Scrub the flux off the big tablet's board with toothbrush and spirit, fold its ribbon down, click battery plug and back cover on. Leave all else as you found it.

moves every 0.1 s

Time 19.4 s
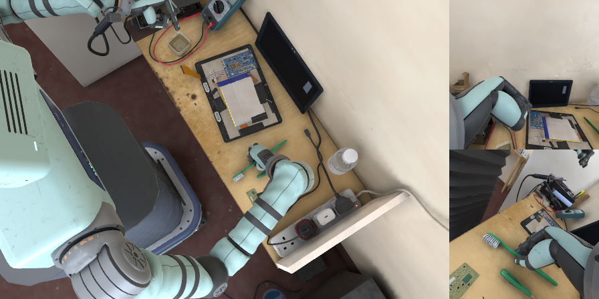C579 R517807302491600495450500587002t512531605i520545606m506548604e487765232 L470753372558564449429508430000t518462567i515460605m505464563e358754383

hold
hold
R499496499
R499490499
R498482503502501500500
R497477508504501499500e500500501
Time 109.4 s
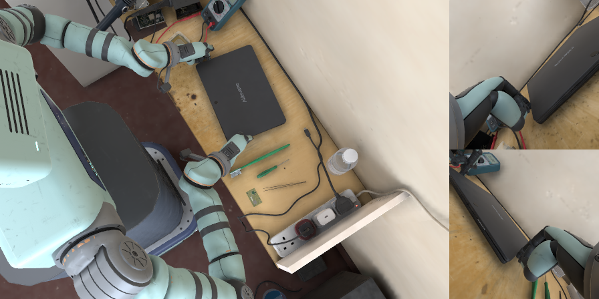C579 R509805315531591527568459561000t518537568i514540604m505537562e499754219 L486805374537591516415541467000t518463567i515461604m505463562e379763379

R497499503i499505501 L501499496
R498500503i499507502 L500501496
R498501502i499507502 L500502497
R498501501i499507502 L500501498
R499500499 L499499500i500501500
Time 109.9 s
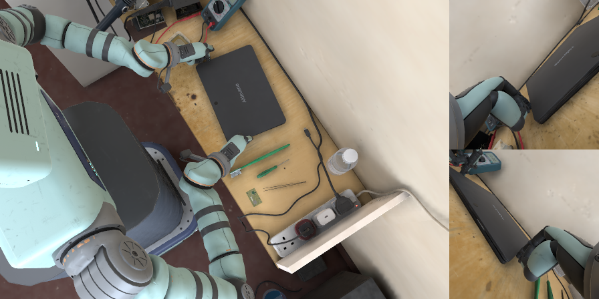C579 R509806315531591527568459561000t518537568i514541605m505537562e499754220 L486806374538591516415541467000t518463567i515461604m505463562e379763379

R500498497 L498498502
R501497496 L498496503
R501491495i500502501 L497490503i499499500e498494508
R499484495500499500500i500498499 L496483502500501499500i500498501
R495477494501496499500i500496499 L492475498500504498500
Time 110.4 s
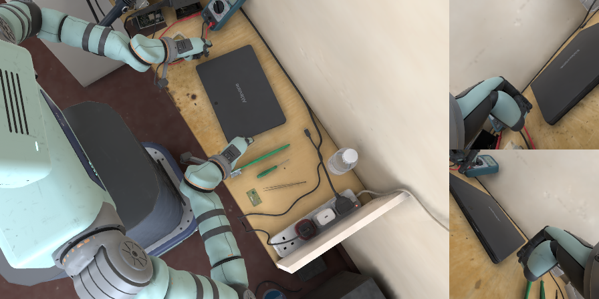C579 R509801313530591528567459562000t518537568i514543605m505537562e500752217 L485801376539591515415542468000t518463567i515460604m505463562e377761382

R491471492502494498500e509486487 L488469494501507497500
R487467491502492498500e511482485 L486466492501509496500
R485465490503490497500e510480483 L485465491501511496500
R485464490504489497500e510478483 L485465491501511496500
R486466490503489497500e509478484 L486467492501509496500
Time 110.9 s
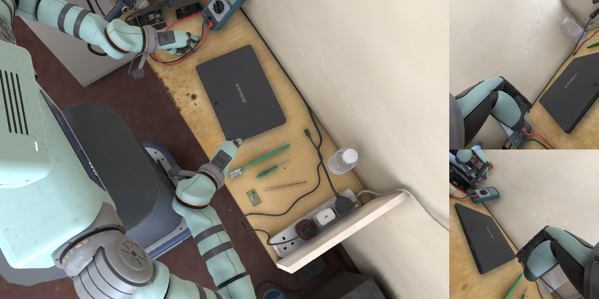C579 R502783308529588538553452570000t518537568i514540605m505537562e506742208 L477782371547588508414548485000t518463567i515460605m505463562e369750392

R489473492502492498500e507481488 L489475494501507497500
R492481495502494499500 L493484495500505498500
R496490497 L496491497
hold
hold
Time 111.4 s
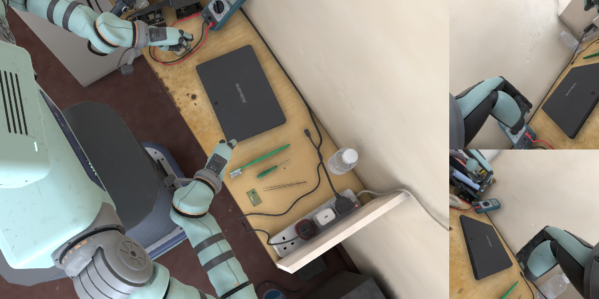C579 R499776306527587542547450573000t518537568i514540605m505537562e508735204 L474777369550587506414550490000t518463567i515460605m505463562e365744396

L500499500
hold
hold
hold
hold
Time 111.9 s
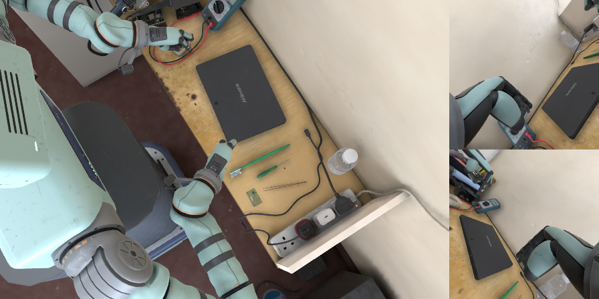C579 R499776306527587542547450573000t518537568i514540605m505537562e508736204 L475777370550587506414550490000t518463567i515460605m505463562e366744396

hold
hold
hold
hold
hold
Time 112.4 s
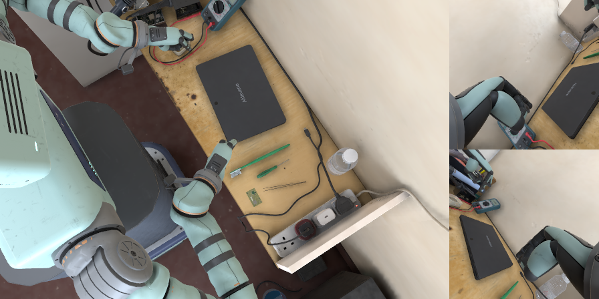C579 R499776306527587542547450573000t518537568i514540605m505537562e508736204 L475777370550587506414550490000t518463567i515460605m505463562e366744396

hold
hold
hold
hold
hold
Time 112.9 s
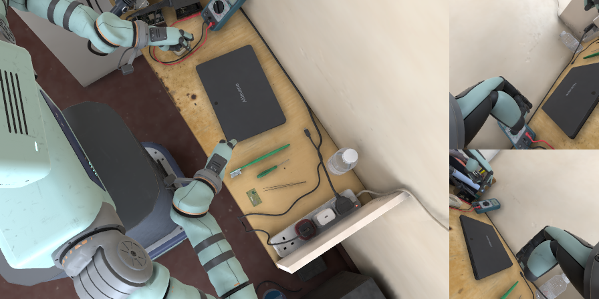C579 R499776306527587542547450573000t518537568i514540605m505537562e508736204 L475777370550587506414550490000t518463567i515460605m505463562e366744396

done
